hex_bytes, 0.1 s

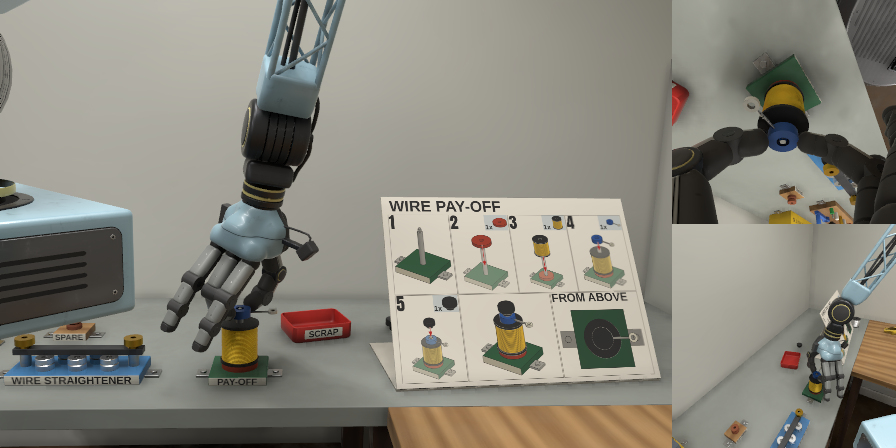R -138 291 895, -20 97 14, -53 1 -85, 27, tips 0 -27 158, 30 108 169, 0 23 160, -30 108 169. Base. Camera 389, 0 17 99, 100 -3 0

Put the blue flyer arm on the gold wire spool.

8127FE830800800800EBC8008008008008067F48008008008008137F4800800800
